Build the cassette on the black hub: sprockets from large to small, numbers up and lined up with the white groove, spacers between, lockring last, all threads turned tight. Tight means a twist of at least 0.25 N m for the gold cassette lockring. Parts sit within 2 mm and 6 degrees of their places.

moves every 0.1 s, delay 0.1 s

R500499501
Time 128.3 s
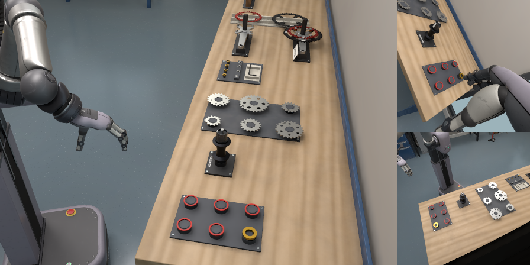C538 R440653429500600500598500520081t513490603i518589604m503590605r489590602e390599489

B503501499
B510504496
B520507492
B531511488
B541514485
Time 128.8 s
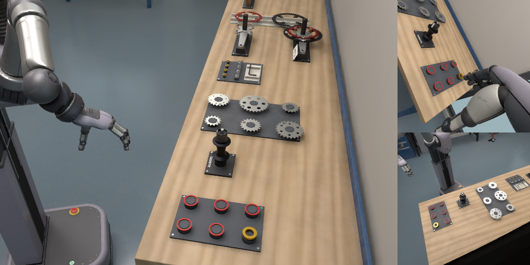C538 R443653430500600500598500519081t513490603i518589604m503590605r489590602e393599490

B550517482
B557519479
B562521477
B565522476
B567522475
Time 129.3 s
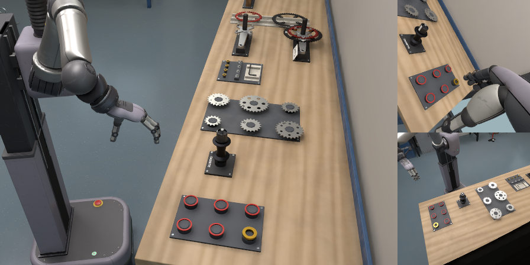C538 R461653437500600500599500512081t513490603i518589604m503590605r489590602e413599500

B568522475
B566522476
B562521477
B557519478
B551517481
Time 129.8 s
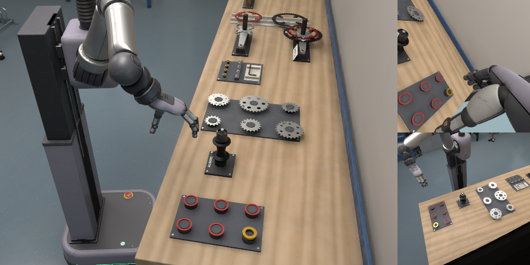C538 R485653444500600500600500502081t513490603i518589604m503590605r489590602e446599512

B543515484
B533512488
B523508491
B512504495
hold
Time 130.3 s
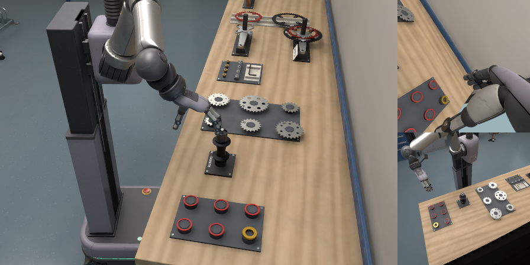C538 R495653446500600500600500498081t513490603i518589604m503590605r489590602e458599515

hold
hold
hold
hold
hold
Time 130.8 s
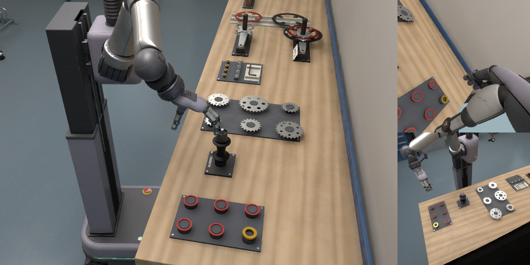C538 R495653446500600500600500498081t513490603i518589604m503590605r489590602e459599516

hold
hold
hold
Ri501500500r500493501
Rm501500500r500468497
Ri502500500m502500500r501447476
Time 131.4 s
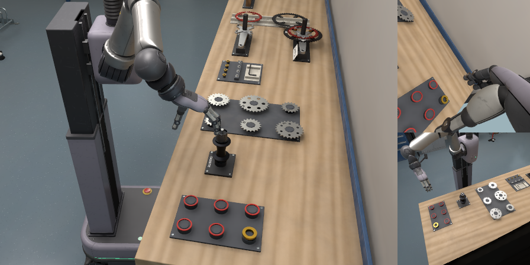C538 R495653446500600500600500498081t513490603i518589604m503590605r489589602e459599516

Rr502453458
Rr502474460
Rr501493476
hold
Rr500500495
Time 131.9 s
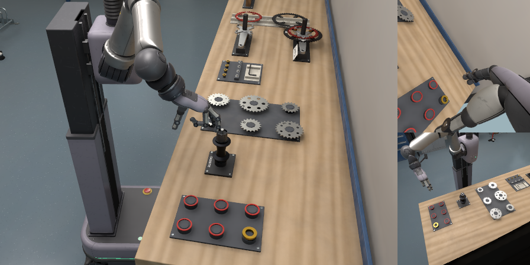C538 R495653446500600500600500498081t513490603i520589604m505590605r492533561e459599516

R500499502
R503501504501500501500r500501497
R507504508503500503500
R513508514506501506500e505503500
R520512520509502508500e507503500
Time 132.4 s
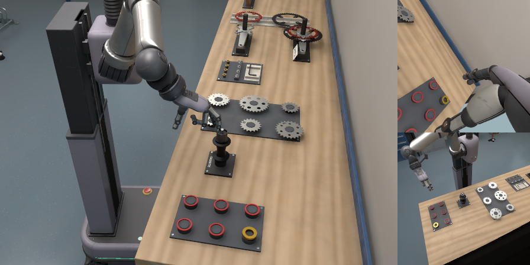C538 R495654447499600501600501498081t513489603i520589604m505590605r492534555e460599516

R526516527512503511500e508504500
R530519533513503514500e512506500
R534522539514504518500e515507501
R537525545514506521500e517509502
R539528551513508524500e519510503
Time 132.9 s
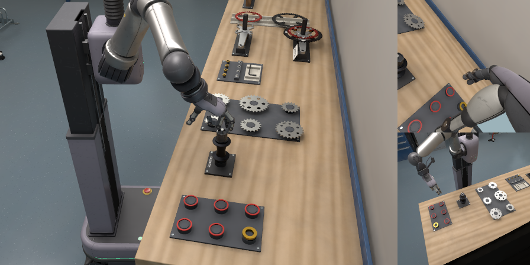C538 R505660457484597517598517496081t513489603i520589604m505590605r492534555e463601516

R540530556511509525500e520511504
R540530560509510527500e521512505
R539531564505512527500e522513505
R538531567501513527500e522514506
R537531570497514525500e522515507
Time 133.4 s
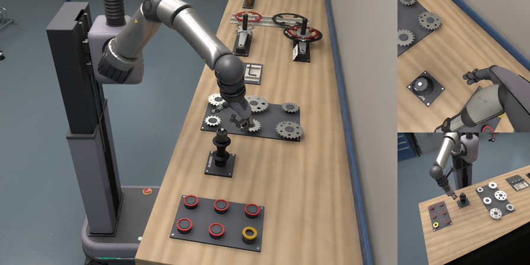C538 R520672479455582534585551490081t513489603i520589604m505590605r492534555e472605518

R536530572494515523500e522516508
R535528573491516520500e521516508
R534526573488517516500e520516509
R532523573487517511500e519516509
R531519573486518506500e517516510
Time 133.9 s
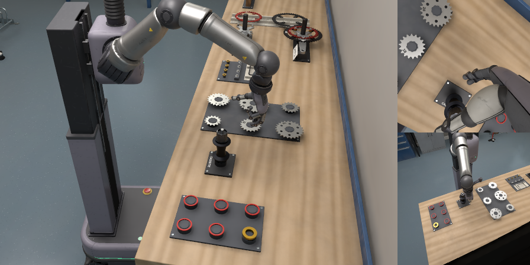C538 R534683507438568539561573470081t513489603i520589604m505590605r492534555e480612522

R529515572487519502500e516516509
R527511570488519499500e514515509
R526508567490520496500e513514508
R524504563492520493500e512513508
R522500559494519492500e510512507
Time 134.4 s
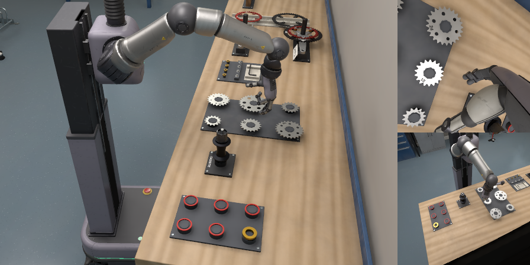C538 R547690537446573542546567442081t513489603i520589604m505590605r492534555e488619526

R520497554496519491500e509511506
R517495548497518491500e508510505
R515493541499517491500e506508505
R512492535500514492500e505507504
R510493528501512493500e504506503
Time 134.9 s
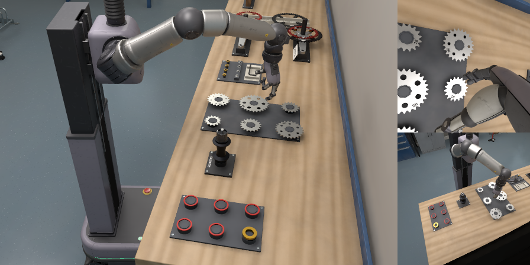C538 R555690556464580548538559429081t513489603i520589604m505590605r492534555e491622528

R507494521501509495500e503505502
R505495514501507496500e502503501
R502497509
hold
R499499502
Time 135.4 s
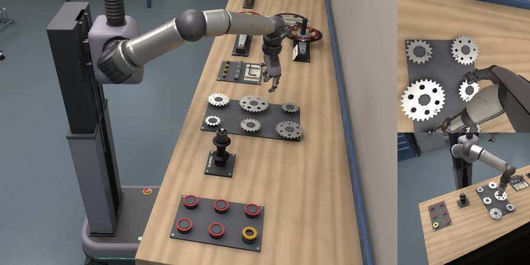C538 R559688564476582552533557425081t513489603i520589604m505590605r492534555e492624529

hold
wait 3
R498498501
hold
hold
R498499501
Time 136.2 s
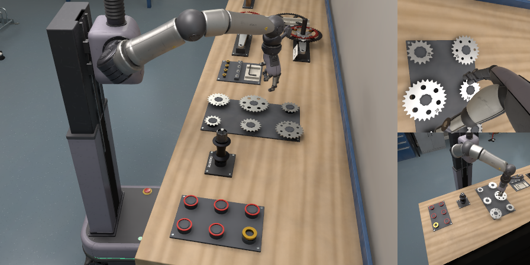C538 R558687565477582552533557425081t513489603i520589604m505590605r492534555e492624529

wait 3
R499510501503500501500t500505501i500492501m500494500
R500523500506500503500t500512501i500485501m500488500
R500543500511500505500t500511501m500488500
R501557499514500507500t500513500i500489500m500488500
R500566499515500507500t500512500i500489500m500488500
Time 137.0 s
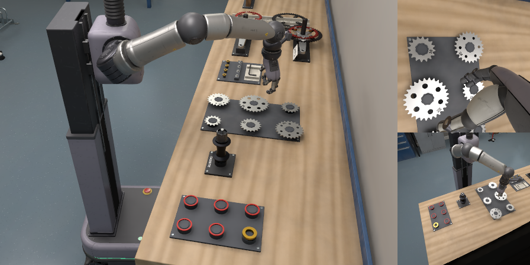C538 R558695565474577558531564430064t513500605i520575605m505578605r492534555e494630526

R500566499515500506500t500512500i500488500m500488500
R499556500511500504500t500513500i500488500m500488500e512541489
R499544500t500511500i500488500m500488500
R499526501503500501500t500510500i500490500m500488500
Rt500510500i500494500m500495500
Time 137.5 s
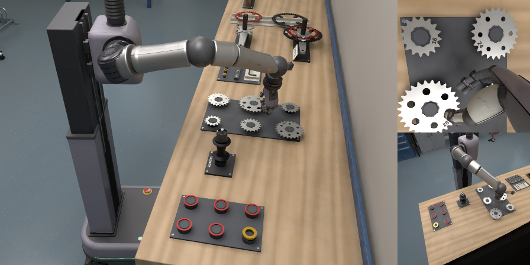C538 R559717565469565570526576441032t513516605i520560606m505562605r492534555e499643523

R499504501t500503500i500496500m500494500
Rt500504500
Rt500503499i500497499m500497499
Rt501513497i499493498m500494498r500500498
R499502502t500502500i500501500m500499500r500500501
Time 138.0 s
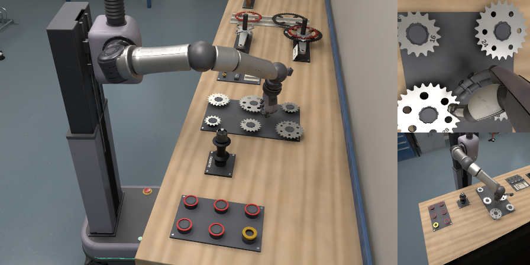C538 R558720565469564570526577442015t513525604i520552605m505553605r492534555e499646523

R499508503i500502501r500500501
R498513505m500502501r500500501
R497514507
R496511510
R495506511
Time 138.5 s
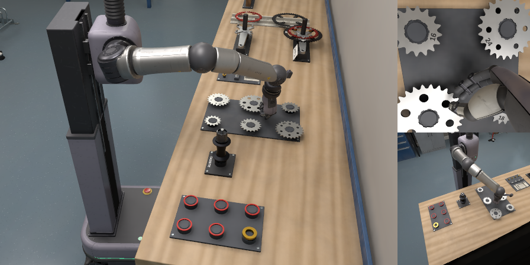C538 R558724566469564570526577442013t513527604i520553606m505552605r492534556e500647524

R495503510
hold
Rm500501500
hold
hold
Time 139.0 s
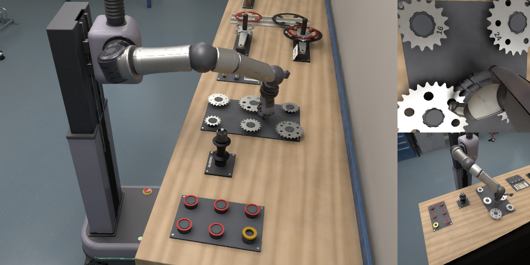C538 R557725569469564570526577441013t513526605i520553606m505552605r492534556e500648525

Rt500505500i500494500m500496501
hold
Rt500505500i500493499m500495500
Rt500505500i500492499m500494499
Rt500505500i500497500m500494500
Rt500503499i500498499m500499499
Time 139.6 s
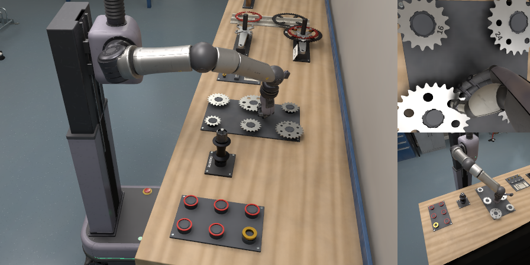C538 R557725569469564570526577442003t513531605i520546606m505547605r492534556e500648525

Rt501509496i499496497m500498498r500500499
Rt502514494i498493497m500496497r500500497
Rt502515494m499495497
Rm499494497
Ri498493497r500500498
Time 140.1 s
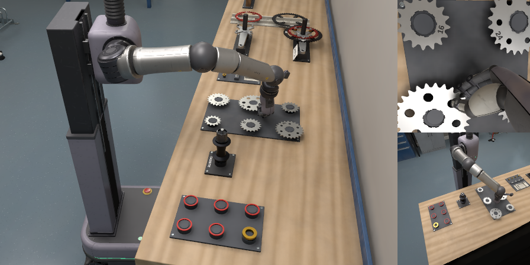C538 R557725569469564570526577442000t513533604i520545605m505545605r492534553e500648525

Rr500500498
Rr500500498
hold
R500499500501500500500t502516494i499493497m500493497r500500498
R500497499508500504500t503523489i498489495m500490494
R500495499517500508500t504524488i498488495m500489494r500501498
R500490498530500514500t503524488i497488495r500501498
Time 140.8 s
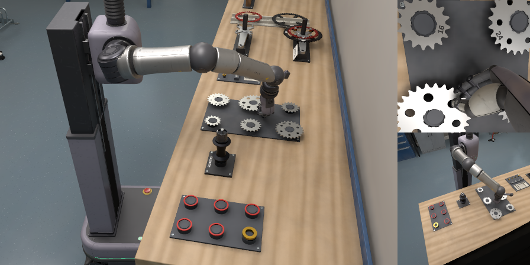C538 R557725569468562571526578443000t512533604i520544605m505545605r492534550e500648524

R500483493539501517500
R494474476538504516500
R487466455531508512500
R480460435521511507500t504525488i497491496r500501499
R474457424514513504500e462481424
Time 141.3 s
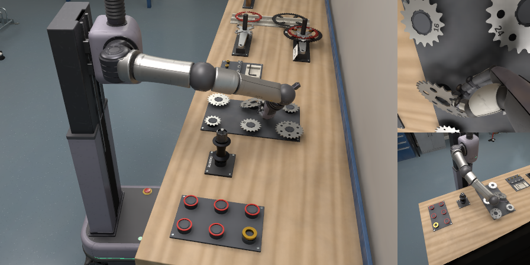C538 R556717564463520591507598481000t512533604i520542604m507543604r492535548e499660516

R472457418510514502500
R471459417508515502500
R472459417508515502500
R471460417508515502500
R469461417508515501500
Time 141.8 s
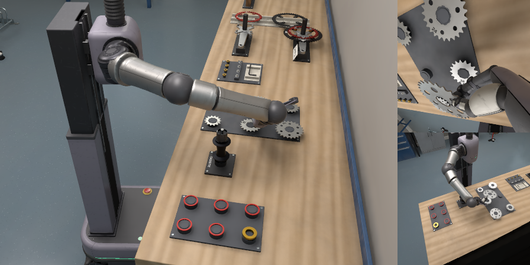C538 R546699529483503599500600497000t512534604i518542604m507543604r492536547e477652484

R465464418508515500500
R456471420508516500500
R448480424508517500500
R438496436508516500500
R434511450508515500500
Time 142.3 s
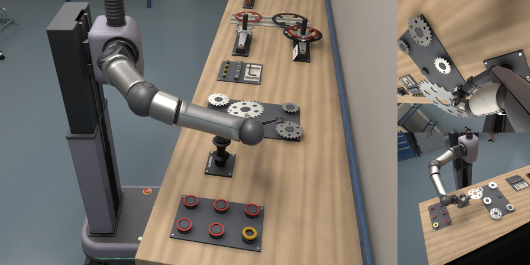C538 R533687499503493600501600507000t512534604i518542604m507543604r492536547e458652473

R444523468506511500500
R461528481504507500500t505525487i499491496m497490495r500501500
R480522491
R492513497501501500500
hold
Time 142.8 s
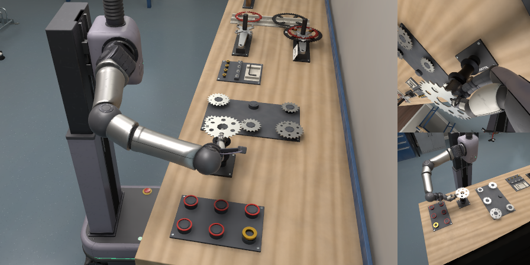C538 R513695484518486597502599514000t512534604i518542605m505543604r492537547e435664467

hold
Rm499492496
hold
hold
hold
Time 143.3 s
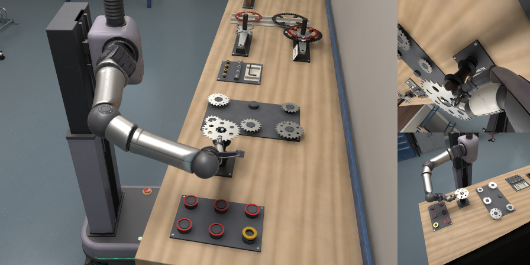C538 R513695484518485597503599515000t512534604i518543605m504543604r492537547e435664467

R501499502
hold
R501499502
hold
hold
R500503502503504499500
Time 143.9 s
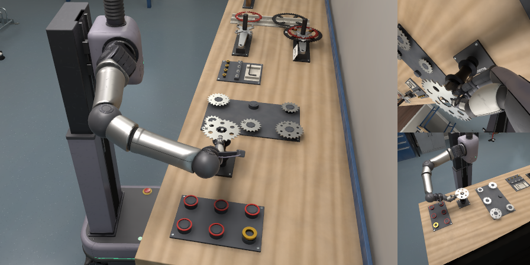C538 R513695484518485597503599515000t512534604i518543605m504543604r492537547e435664467

R499506503506507499500
R499507503506507499500
R499506503i499491496m500493497
R499505502
R500504502
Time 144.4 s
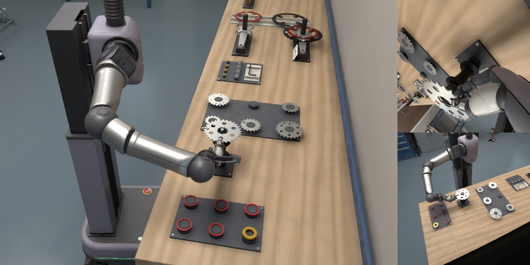C538 R513697485524480595505598520000t512534604i519543605m504543604r492537547e432666467

hold
hold
hold
R500497501
R500494501
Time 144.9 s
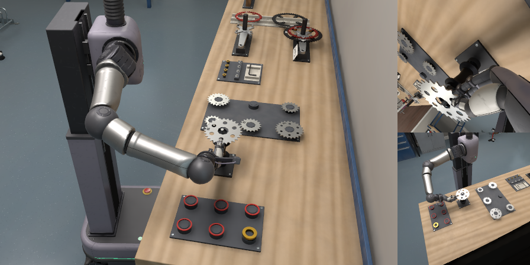C538 R513698485525480595505598520000t513534604i520543605m504543604r492537547e433666467

R500491501e499497499
R500490501
hold
hold
hold
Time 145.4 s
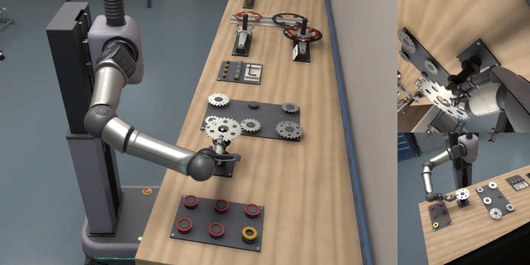C538 R514696485525480595505598520000t513534604i520543605m504543604r492537547e432665467

Rt503525486i497492496
hold
hold
R499501501499498502500t504525487i498490495
R498503501498497503500
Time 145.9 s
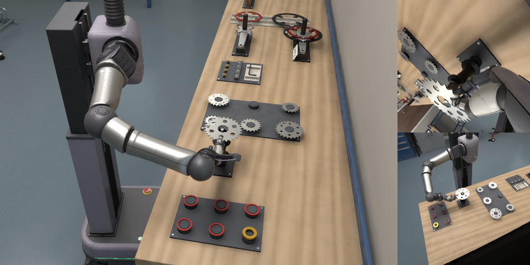C538 R513696485525480595505598520000t512534603i519544605m504543604r492537547e432665467

R498505501498497503500
R499505502
R499504502
R500503502
R500502501
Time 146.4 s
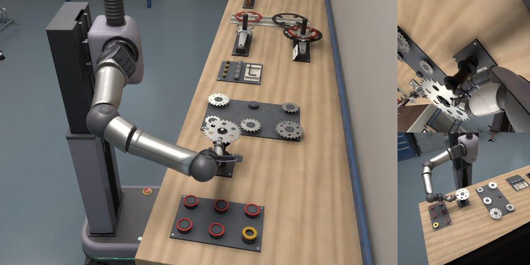C538 R513698485522482596501598518000t512534604i519543604m504543604r492537547e434664467

R500501501
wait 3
R499499501
hold
R498499501
hold
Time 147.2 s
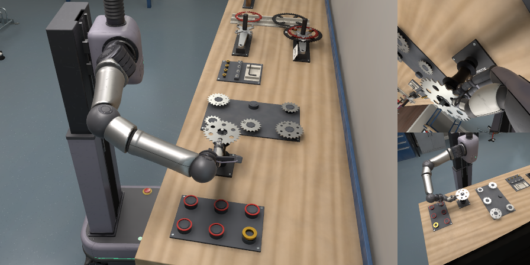C538 R513698485522482596501598518000t512534604i519543604m504543604r492537547e434664467

R499499501
R500499501t503525487i498491496
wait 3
R500503501
R500507501
R500511501
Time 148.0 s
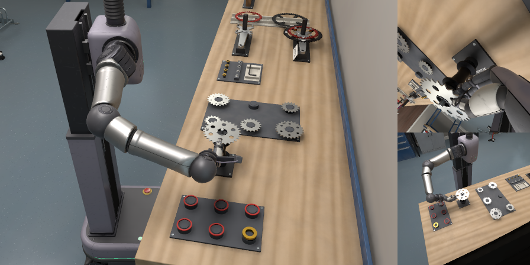C538 R513699485522482596501598518000t512534604i519543604m504543604r492537547e434664467

R499512501
R499513501
R499512501
hold
hold
